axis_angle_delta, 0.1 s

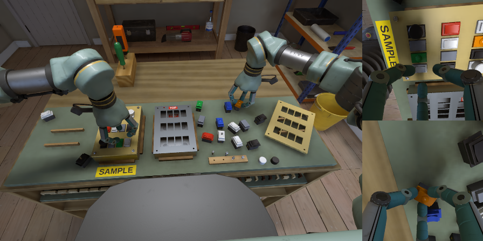R 587 -284 54, 0 0 -100, -79 61 0, 20, tips 0 -18 145, 16 9 146, -16 8 146. L 419 164 112, 0 -1 -100, 90 44 0, 33, tips 0 28 146, 20 -11 146, -20 -12 146. Base. Head -4 52. Camera 101 -5 577, 61 -4 -79, -7 -100 0

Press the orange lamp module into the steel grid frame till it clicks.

right position: 0.0 0.0 0.0; gripper: 0.6; thumb: 0.0 0.5 -0.3; index: -1.0 -0.3 -0.4; middle: 1.1 -0.4 -0.5
left position: -1.1 3.4 0.1; rotation: 0.04 0.00 -1.00 13.0; gripper: 3.8; thumb: 0.0 -0.1 0.1; index: 0.4 -0.3 0.1; middle: -0.3 -0.2 0.1
base: 0.0 0.0 0.0
